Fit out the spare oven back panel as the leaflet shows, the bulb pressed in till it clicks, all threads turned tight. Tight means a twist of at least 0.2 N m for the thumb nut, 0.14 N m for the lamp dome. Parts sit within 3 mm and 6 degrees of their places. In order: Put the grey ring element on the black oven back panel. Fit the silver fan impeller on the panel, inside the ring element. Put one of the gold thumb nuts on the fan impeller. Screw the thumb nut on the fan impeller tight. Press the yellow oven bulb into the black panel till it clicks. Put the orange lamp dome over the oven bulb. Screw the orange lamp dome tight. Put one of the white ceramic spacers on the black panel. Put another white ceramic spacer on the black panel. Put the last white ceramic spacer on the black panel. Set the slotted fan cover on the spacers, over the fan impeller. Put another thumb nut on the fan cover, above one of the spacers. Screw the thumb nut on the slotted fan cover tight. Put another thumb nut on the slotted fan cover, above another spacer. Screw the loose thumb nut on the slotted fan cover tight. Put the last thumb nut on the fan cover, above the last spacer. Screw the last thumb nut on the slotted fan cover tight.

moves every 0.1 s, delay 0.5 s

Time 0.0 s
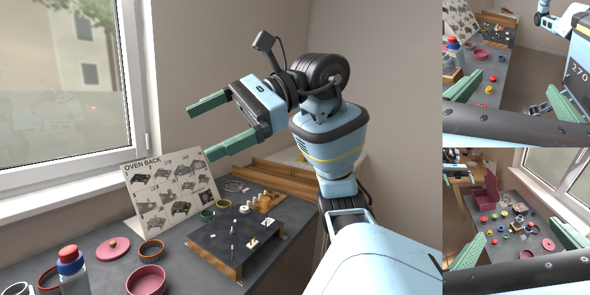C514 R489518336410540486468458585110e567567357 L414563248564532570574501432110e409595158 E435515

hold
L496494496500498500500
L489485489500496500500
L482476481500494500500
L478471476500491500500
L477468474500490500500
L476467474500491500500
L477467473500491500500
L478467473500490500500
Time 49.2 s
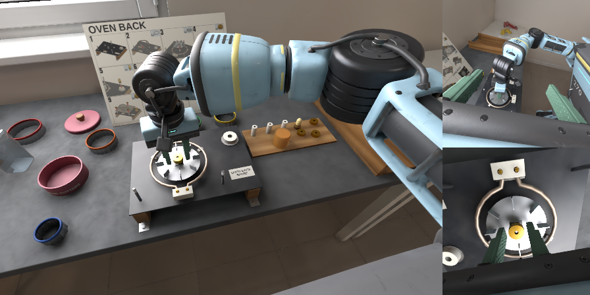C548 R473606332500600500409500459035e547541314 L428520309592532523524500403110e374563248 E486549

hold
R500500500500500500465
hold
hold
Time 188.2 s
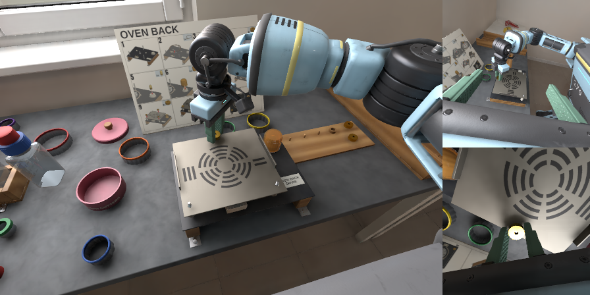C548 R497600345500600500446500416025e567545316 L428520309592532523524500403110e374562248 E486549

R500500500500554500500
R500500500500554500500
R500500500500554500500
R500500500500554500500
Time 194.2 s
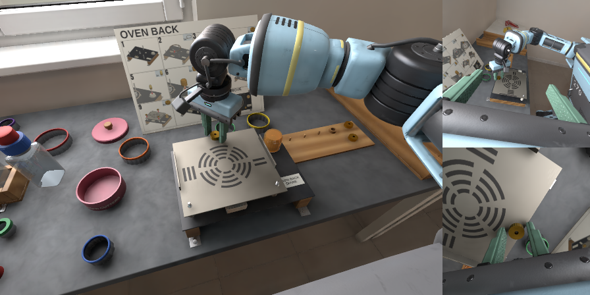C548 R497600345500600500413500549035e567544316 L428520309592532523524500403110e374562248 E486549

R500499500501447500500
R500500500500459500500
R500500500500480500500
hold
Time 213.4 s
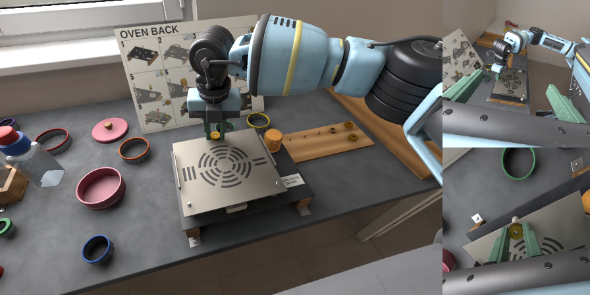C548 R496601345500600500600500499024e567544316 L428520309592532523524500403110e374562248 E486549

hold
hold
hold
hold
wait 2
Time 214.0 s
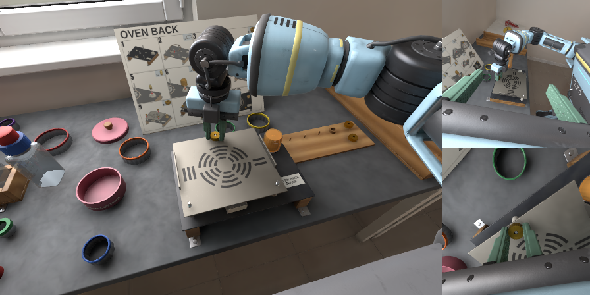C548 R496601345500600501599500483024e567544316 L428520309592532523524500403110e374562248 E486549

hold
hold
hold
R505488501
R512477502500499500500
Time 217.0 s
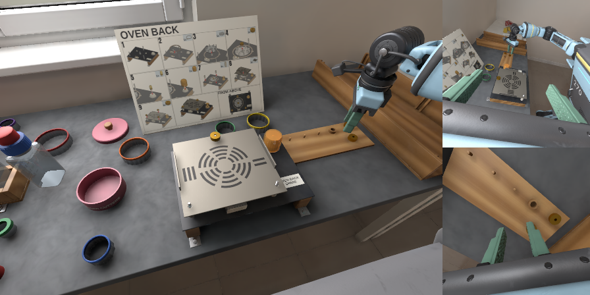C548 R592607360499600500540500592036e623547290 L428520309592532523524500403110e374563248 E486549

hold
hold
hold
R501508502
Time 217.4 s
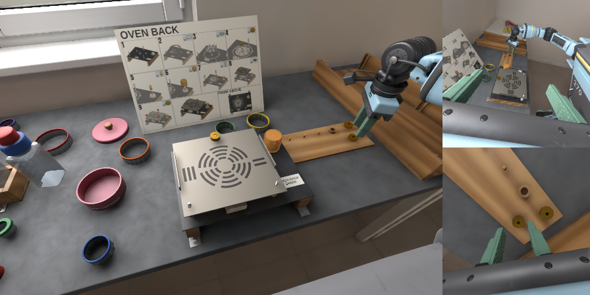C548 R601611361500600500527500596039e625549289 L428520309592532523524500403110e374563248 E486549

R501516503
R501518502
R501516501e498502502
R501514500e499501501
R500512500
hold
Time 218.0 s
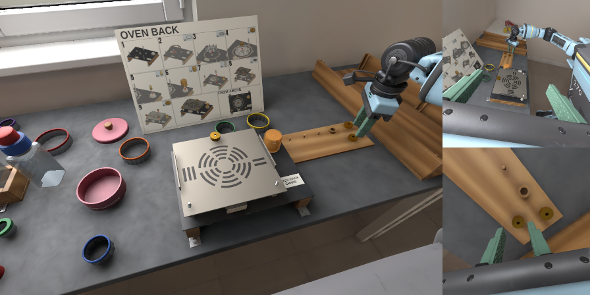C548 R601612362500600500527500596039e624549289 L428520309592532523524500403110e374563248 E486549

R500502500
hold
R500500500500500500461
hold
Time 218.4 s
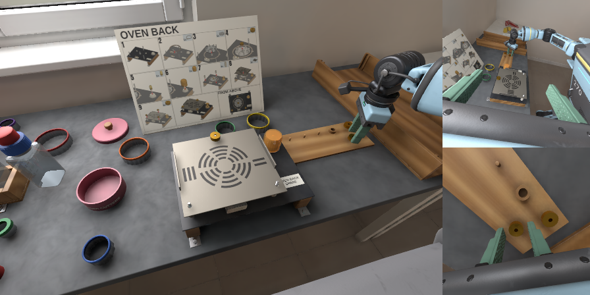C548 R602619362500600500527500596039e623551290 L428520309592532523524500403110e374563248 E486549

hold
hold
hold
hold
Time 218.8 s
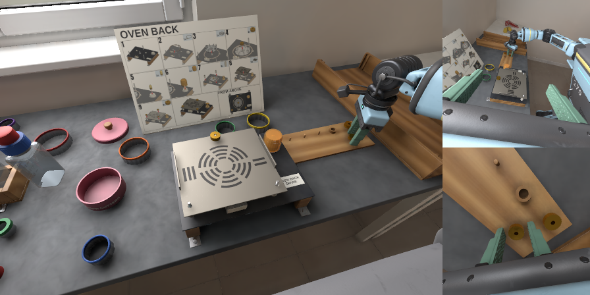C548 R602621362500600500527500596039e623551290 L428520309592532523524500403110e374562248 E486549

R496487497
R491476493500498500500
R485477489500493500500
R480485485500487500500
R477490482500483500500
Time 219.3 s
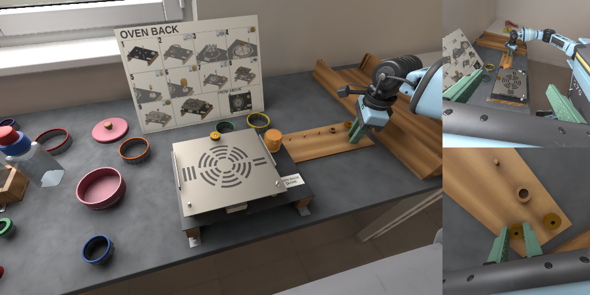C548 R602621362500600500527500596024e623551290 L428520309592532523524500403110e374562248 E486549

R474491480500482500500
R471491478500482500500
R470491477499482500500
R469490477499482501500
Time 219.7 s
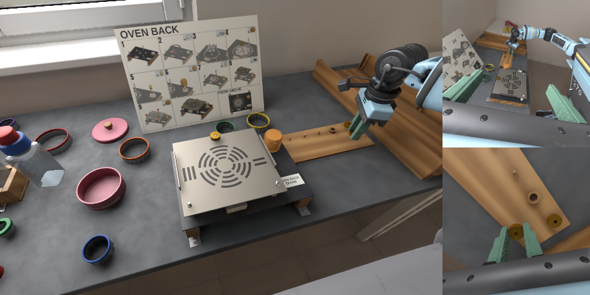C548 R597613358500600500520500598024e625549288 L428520309592532523524500403110e374562248 E486549

R469490478500482501500e499494501
R470491477500482500500
R470491477500482500500
R469491477499482500500
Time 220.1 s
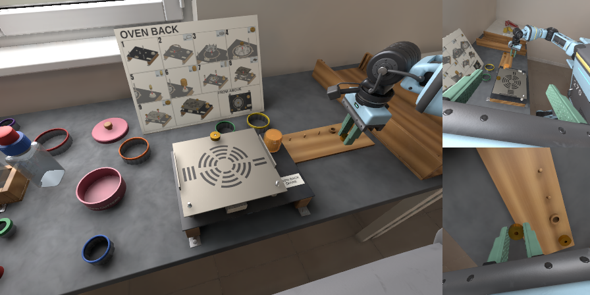C548 R585609349501600501493499600024e627548286 L428520309592532523524500403110e374562248 E486549

R469490478499482500500
R470491477500482500500
R470491477500482501500
R470491477500482500500e488494512
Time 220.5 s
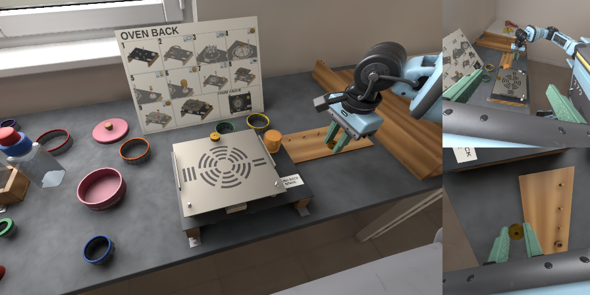C548 R571606340500600501466499594024e626547287 L428521309592532523524501403110e374563248 E486549

R469491478500482500500
R470491478499482500500
R471491479499483500500
R475493481500483500500
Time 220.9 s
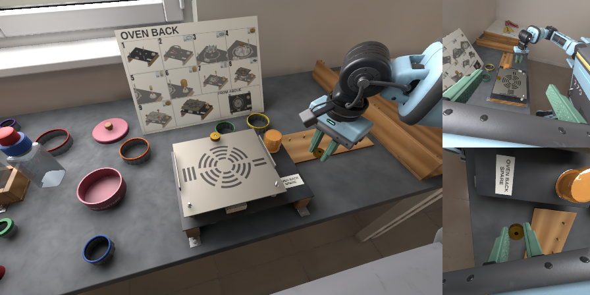C548 R557601330500600501441499581024e624546290 L428521309592532523524500403110e374563248 E486549

R478494483500483501500
R481496486500488501500
R484498489500494500500
R491499493e493495505
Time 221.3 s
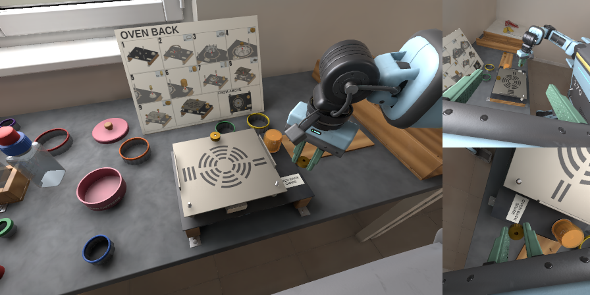C548 R544597320500600500421500562024e618544296 L428520309592532523524500403110e374563248 E486549

hold
hold
hold
R495504498499500500500
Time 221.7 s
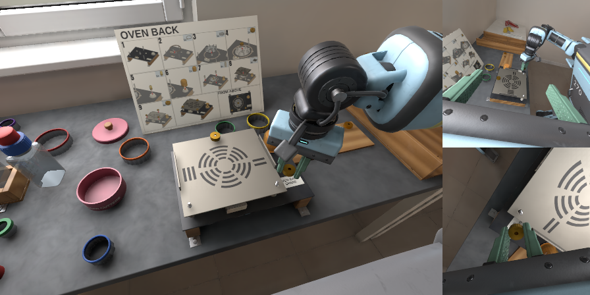C548 R534595313499600501410499544024e611543301 L428520309592532523524500403110e374563248 E486549

R490507495499500499500
R492509496
R497508498
R499505499
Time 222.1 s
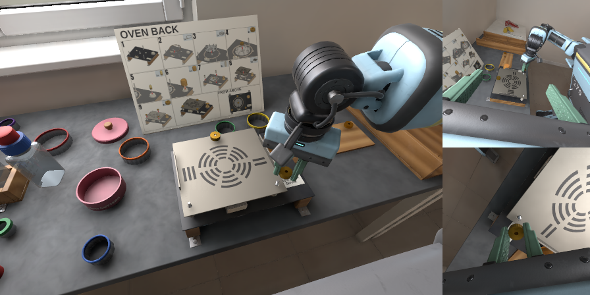C548 R533594312500600501410499543024e609542302 L428520309592532523524500403110e374562248 E486549

R500502499
hold
hold
hold
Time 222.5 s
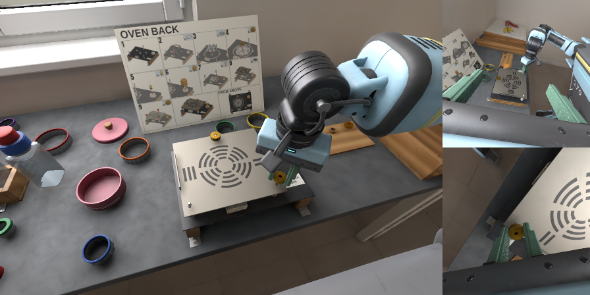C548 R530597311501600500410501543024e606543304 L428520309592532523524500403110e374562248 E486549

R500502500
R500505500
R500506500
R500504500
R500500500
hold
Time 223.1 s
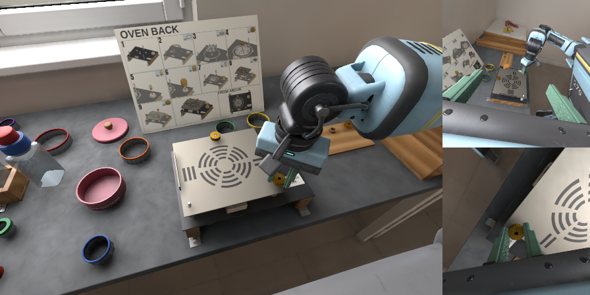C548 R530598310500600500410501543024e606543304 L428520309592532523524500403110e374562248 E486549

hold
hold
hold
hold
R500500500500522500500
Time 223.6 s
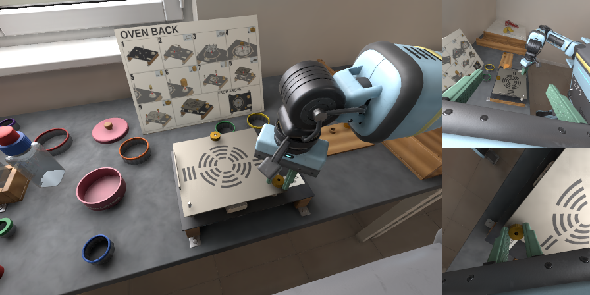C548 R530600311500600500410500543024e606544304 L428520309592532523524500403110e374562248 E486549

R500500501500544500500
R500500501500552499500
R501500501500552499500e500497500
R500500500500552499500
R500500500500552499500
R500500500500552499500
R501500500500553499500e500498500
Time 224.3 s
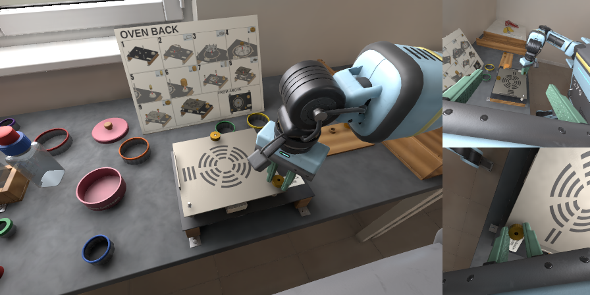C548 R530600311500600499428500570024e606545304 L428520309592532523524500403110e374562248 E486549

R501500500500553499500
R501500500500552499500
R501500500500552499500e501498500
R501500500500552499500
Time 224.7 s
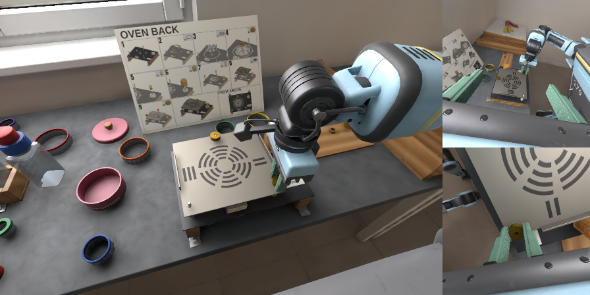C548 R530600311500600499499501600023e606545304 L428520309592532523524500403110e374563248 E486549

R501500500500552499500
R501500500500553499500
R501500499500553499500e500497500
R501500499500552498500
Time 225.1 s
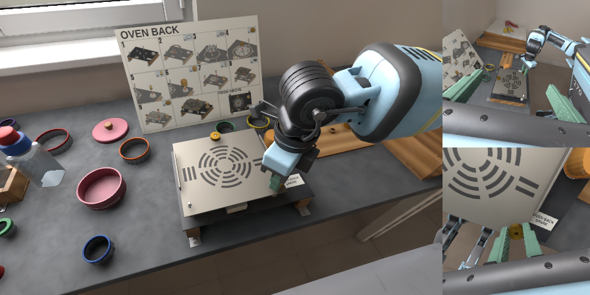C548 R530600311500600499571500571023e606545304 L428520309592532523524500403110e374563248 E486549

R501500499500552498500
R501500499500552499500
R501500499500553499500e500498500
R501500499500549498500
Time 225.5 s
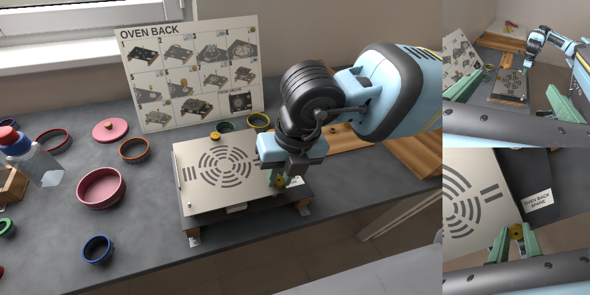C548 R530600311500600499600500499023e606545304 L428520309592532523524500403110e374563248 E486549

R501500499499530499500
R501500499499511499500
hold
hold
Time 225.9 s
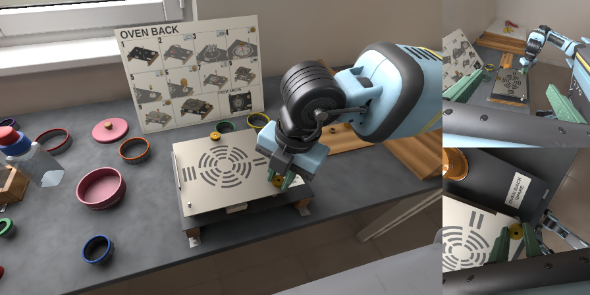C548 R530600311500600500570500428023e606545304 L428520309592532523524500403110e374563248 E486549

R500500499499500500512
hold
hold
R500500500500499499500
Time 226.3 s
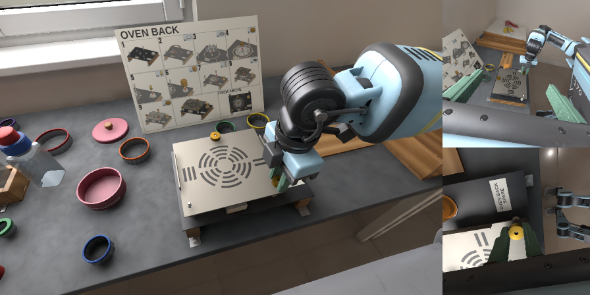C548 R530600311500600500529500404023e606544304 L428520309592532523524500403110e374563248 E486549

R500500500500496499500
R500500500500477500500
R500500500500457501500e500499500
R500500500500448501500
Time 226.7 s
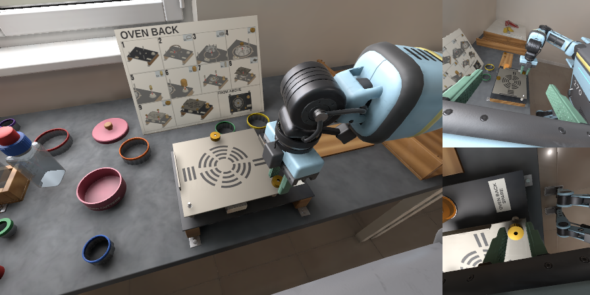C548 R530600311500600499528499404035e606545304 L428520309592532523524500403110e374563248 E486549

R500499500500447501500
R500499500500446500500e500499500
R500500500500446500500
R500500501500446501500
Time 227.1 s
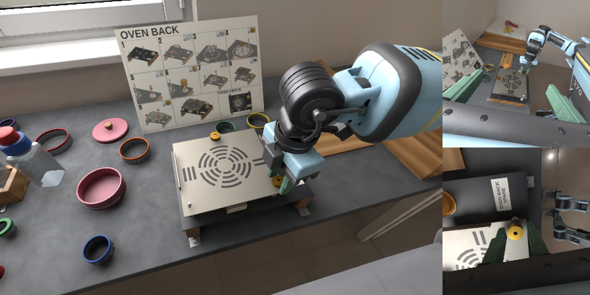C548 R530600311501600499543499409035e606545304 L428520309592532523524500403110e374563248 E486549

R500501500500447501500e499500500
R500501500500447500500
R500500500500446500500
R500499500500446501500e501499499
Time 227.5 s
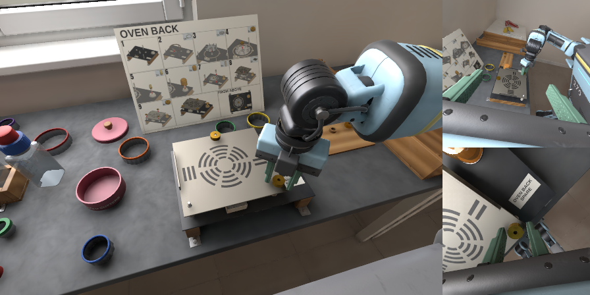C548 R530600310500600499595499467035e606544304 L428520309592532523524500403110e374562248 E486549

R500500500499446501500
R500500500500447500500
R500501500500447500500e501500500
R500500500500446501500
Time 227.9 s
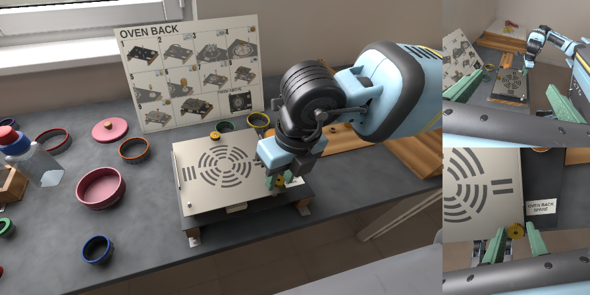C548 R530600310501600499589500546035e606544304 L428520309592532523524500403110e374562248 E486549

R500500500499446501500
R500500500499446500500e500499501
R500500500500447500500
R500500500500447501500
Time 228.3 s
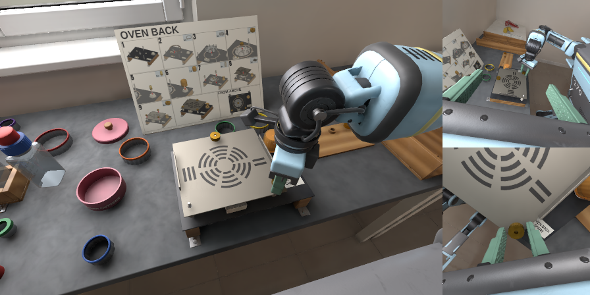C548 R530600311501600499527500596035e606545304 L428520309592532523524500403110e374563248 E486549

R500499500500446501500
R500500500500446501500e499498500
R499500500500447500500
R500500500500447500500
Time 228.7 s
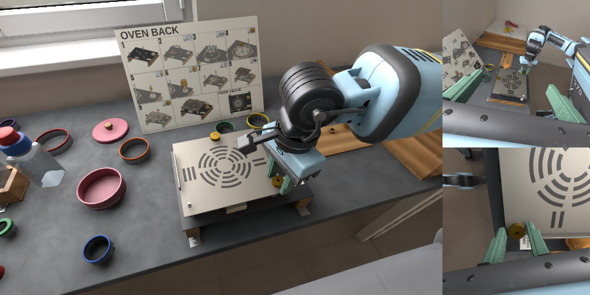C548 R530600311500600499448501586035e606545304 L428520309592532523524500403110e374563248 E486549

R500500500500446501500
R500500500500446501500e501498499
R500500500500446500500
R500500501500446500500
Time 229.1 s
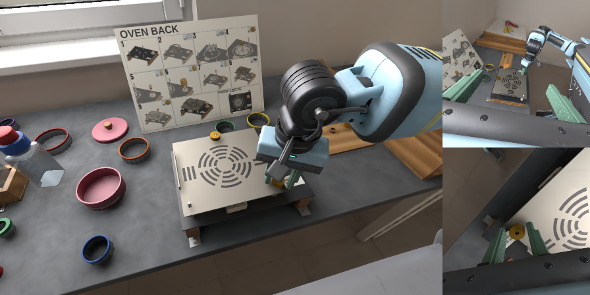C548 R530600310500600499402500521035e606544304 L428519309592532523524500403110e374562248 E486549

R500501500499450500500
R500500500500469500500
hold
hold
